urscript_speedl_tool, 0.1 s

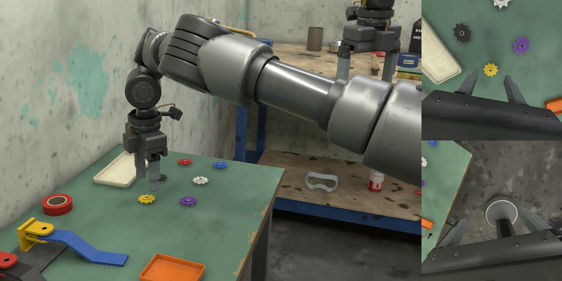R 320 257 919, 0 100 0, 90 0 44, 110. L -132 470 896, 0 100 0, 54 1 -84, 56. Camera 523, 0 39 92, 100 -1 0

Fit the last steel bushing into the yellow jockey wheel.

speedl(in_tool([0.000, 0.000, 0.000, 0.00, 0.00, 0.00]), a=5) # right
rq_move(0) # right
speedl(in_tool([0.021, 0.079, -0.197, 0.00, -0.04, 0.00]), a=5) # left
rq_move(48) # left
